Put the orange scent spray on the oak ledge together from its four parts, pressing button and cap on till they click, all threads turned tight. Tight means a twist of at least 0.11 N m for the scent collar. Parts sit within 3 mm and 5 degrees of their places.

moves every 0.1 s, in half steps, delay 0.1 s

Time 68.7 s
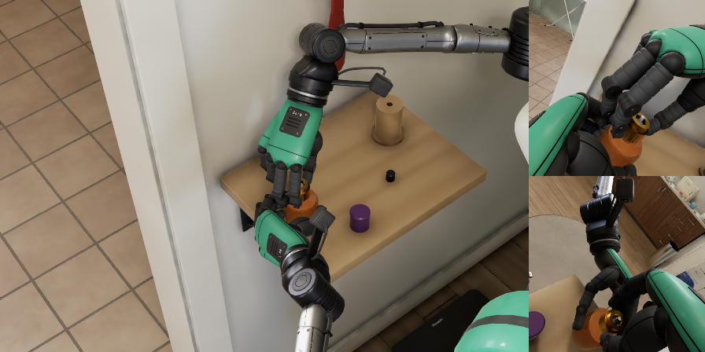C549 R499754464498600498462498408033t515523625i524571626m506571626r490540566l479540558e585719498 L497765466536541584591503459044t515487624i520428625m504427625r488427621l473412609e492742329

R493502499499460499500
hold
hold
R494502500500500500500
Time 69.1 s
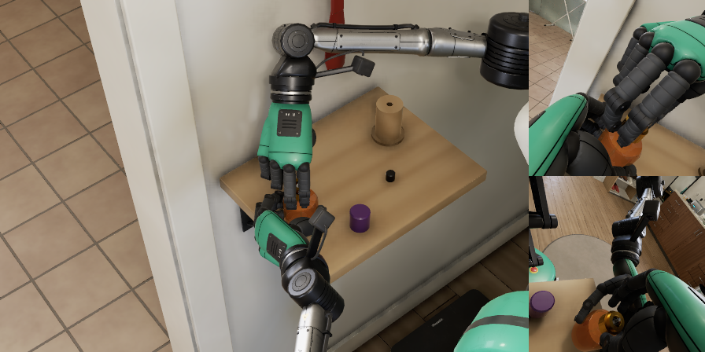C549 R499753463499600497488497401034t515522625i524571626m506571626r490540566l479539559e576717493 L497765466536541584591503459044t515487624i520428625m504427625r488427621l473412609e492742329

Rt499502500
hold
R493504502i500494500m500495500
R493504502500506500500t500501500m500494500
R493506502500512500500i500494500m500494500
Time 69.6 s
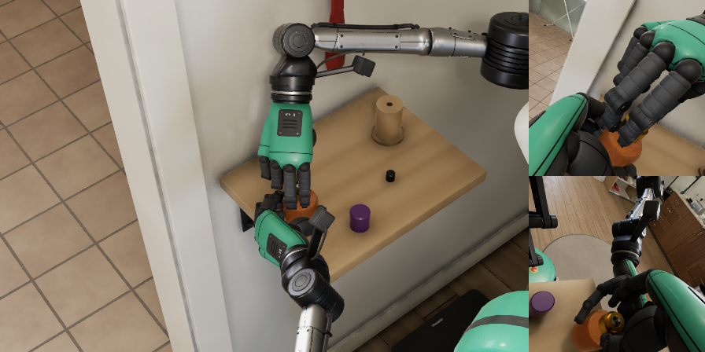C549 R499753463499600497488497401032t515522625i524569626m506570626r490540566l479539559e576717494 L497765466536541584591503459044t515487624i520428625m504427625r488427621l473412610e492742329

R493504502499520499500i500494500m500494500
R493504502499538499500i500494500m500494500
R493504502500574500500m500494500
R493506505500604500500t501505499m500499499e618498555
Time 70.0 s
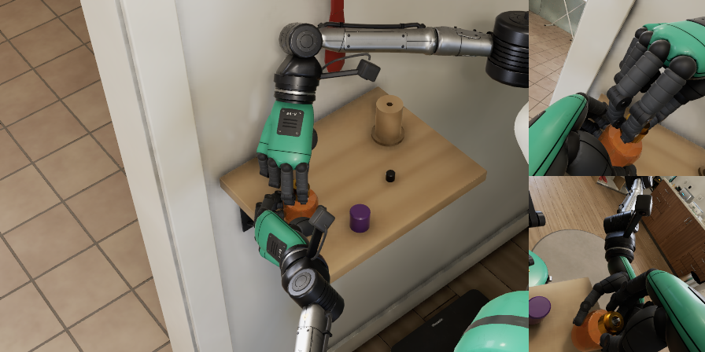C549 R499753463499600497474497404025t515521625i524562626m506562626r490540566l479539559e580718496 L497765466536541584591503459044t515487624i520428625m504427625r488427621l473412610e492742329

R493506505500614500500t501513498i499495498m500497498r500500498l500500499
R493506505499610501500t502518496i498492497m500493497r500500497l501500497
R494506503499606501500t502520495i498489496m500491496r500500497e576496524
R494506503499606501500r500500497l501501497
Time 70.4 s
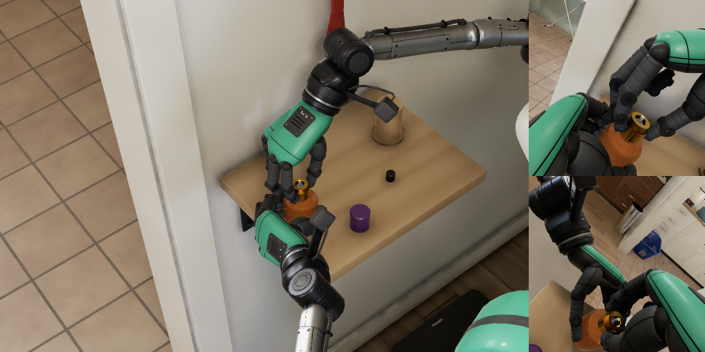C549 R499754464497600499416497446023t515523625i524561626m506561626r490540565l479539558e594717502 L497765466536541584591503459044t515487624i520428625m504427625r488427621l473412609e492742329

R494506503497610500500r500500497
R494506503500616500500r500500497l500500498
R494506503500620500500r500500497l500500498
R494506503500622500500
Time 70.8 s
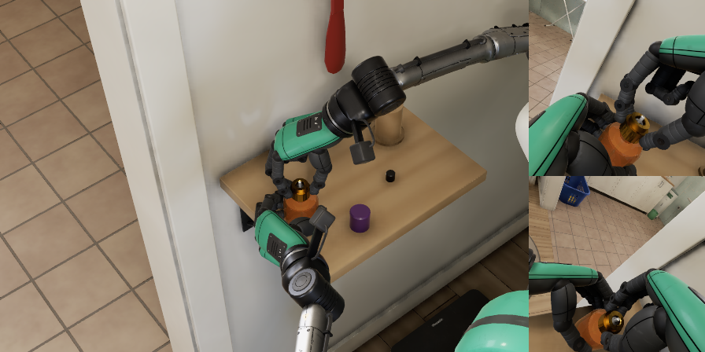C549 R499753464496600501402496518022t515524625i525561626m507561625r490540561l479540555e593718502 L497765466536541584591503459044t515487624i520428625m504427625r488427621l473412609e492742329

R496508504500622500500r500501497l500501498e438506470
R497508503500618497500e433500463
R496506502500584497500e459494476
R496506502501540496500r500501499l500501499
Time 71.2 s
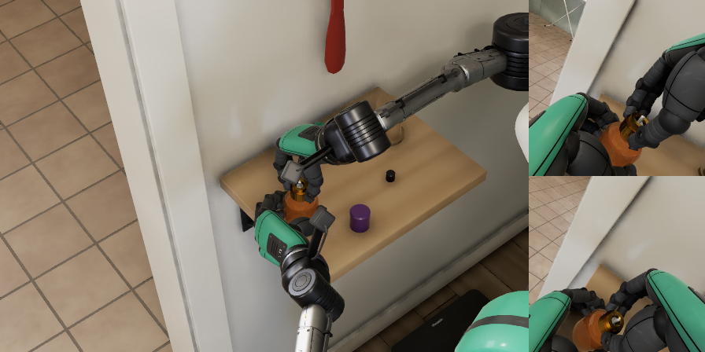C549 R499753465496600503446495584022t515524625i525561626m507561625r490541558l479540552e577719493 L497765466536541584591503459044t515487624i520428625m504427625r488427621l473412609e492743329

R496506502
hold
Rr499501499
Rt502512497i498494498m499495498r500501499
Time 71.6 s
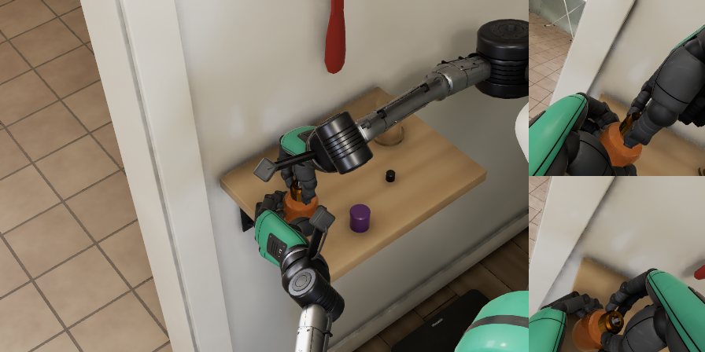C549 R499753465498600504462495592022t515524625i525561626m507561625r490542557l478541551e573718490 L497765466536541584591503459044t515487624i520428625m504427625r488427621l473412610e492742329

R494506500500496500500t500502500i500499500m500499500r500499500e531492526 Lt500471494r501504500l494502500
R493504499500488500500t500499500i500501500m500501500r500499501e537482531
R493504499500480500500t500499500i500501500m500502500e544478535
R493504499500460500500t500498500i500502500m500502500 Lr501505499l494504501
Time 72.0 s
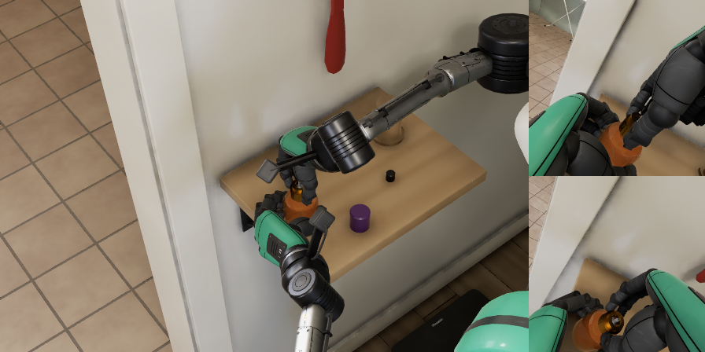C549 R499753465498600504457495590025t515522625i525562626m507562626r490541557l478541551e573717491 L497765466536541584591503459044t515487624i520428625m504427625r488427622l473412609e492743329

R493506499500426500500t500498500i500503500m500502500
R493504502501396499500t500496500i500508500m500508500r500500502l500499502
R494502500500382500500t500499500r500498503l501497503
R494502497500380500500t500502500r500499506l501498505
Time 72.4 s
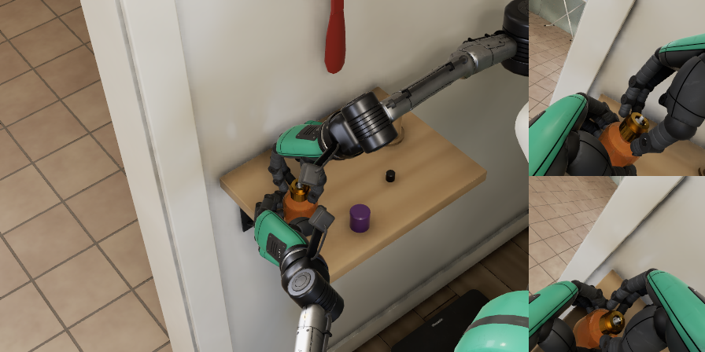C549 R499754465497600503417496555034t515519625i525568626m507568626r490541558l478541553e583715498 L497765466536541584591503459044t515487624i520428625m504427625r488427622l473413609e492742329

R494502497499384501500t500504500m500501500
R493500499499388501500i499500500r500500502l500500503
R493500499497392500500r500500502
R493500499497394500500r500500502l500500502
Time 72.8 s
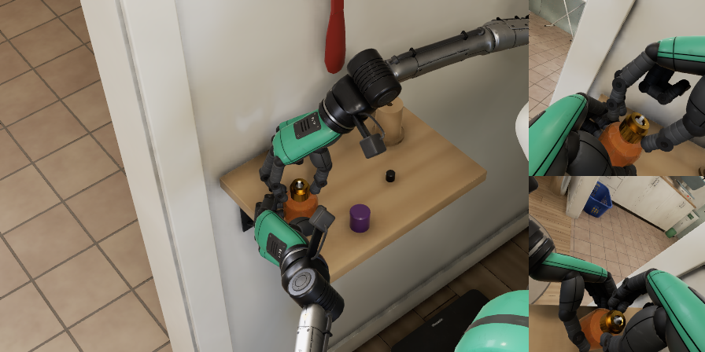C549 R499754464497600501405497470034t515522625i524571626m507571626r490540564l479539557e596714503 L497765466536541584591503459044t515487624i520428625m504427625r488427622l473413609e492742329

R494502500499392501500r500500502
R494502500499388501500t500501499i500500499r500500502l500500502
R494502500497384500500e457506482
R496502499499382499500
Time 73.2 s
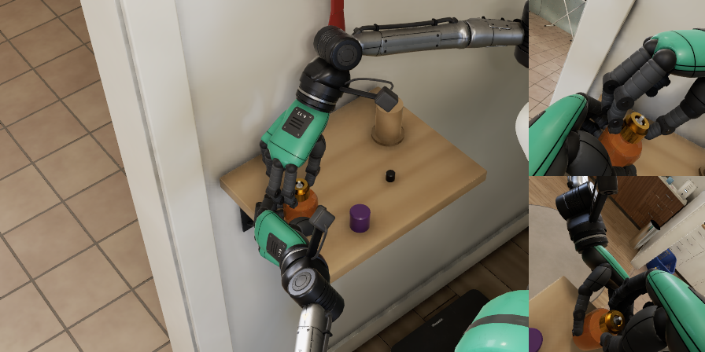C549 R499754464497600499443497418033t515522624i524570625m507571626r490540566l478539559e590716501 L497765466536541584591503459044t515487624i520428625m504427625r488427622l473413609e492742329

R496502499499412499500t500501500
R494500500499456499500
hold
Rt500502500
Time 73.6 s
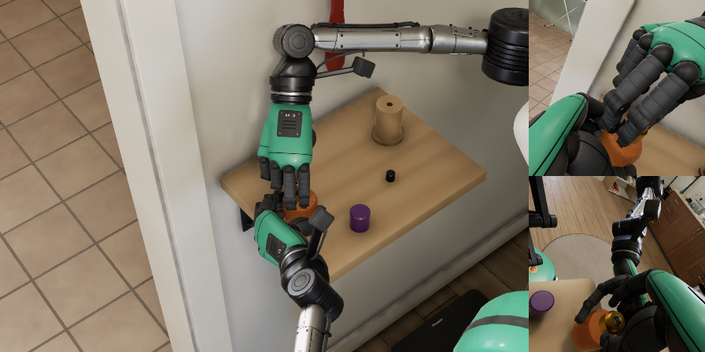C549 R499754463499600497488497401034t515522624i524570625m507571626r490540566l478539560e577716494 L497765466536541584591503459044t515487624i520428625m504427625r488427622l473413609e492742329

R494504500
Rt500502500
hold
hold
R494504500
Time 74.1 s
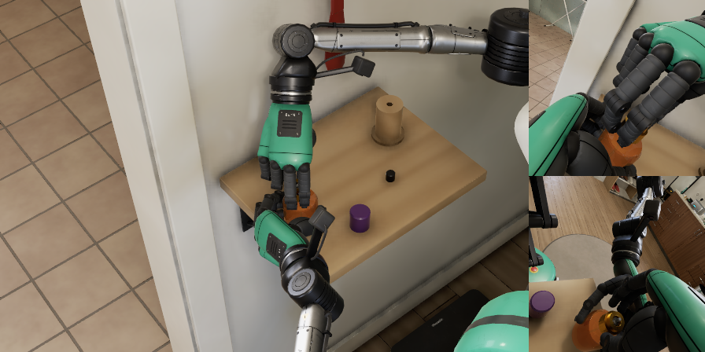C549 R499753463499600497488497401033t515522625i524570625m507571626r490540566l478539560e576716494 L497765466536541584591503459044t515487624i520429625m504427625r488427622l473413609e492742329

hold
Rt500503500
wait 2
R493506499500504500500t500502500i500497501m500495500
R493506499500510500500m500494500
R493506502499518499500t500501500i500495500m500494500
R493504502499530499500i500493499m500494499
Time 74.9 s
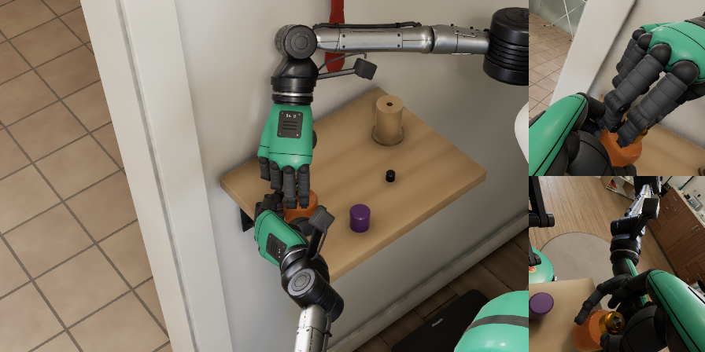C549 R499754463499600498484498401030t515522625i524568626m507566626r490540566l478539560e577716494 L497765466536541584591503459044t515487624i520429625m504427625r488427622l473413609e492742329

R493504502500556500500i500493500m500494500e582502543
R493504502500584500500i500495500m500495500
R493504502499600501500i500495500m500501500
R494506503499604501500t501509498i500498499m500497498r500500499l501500499
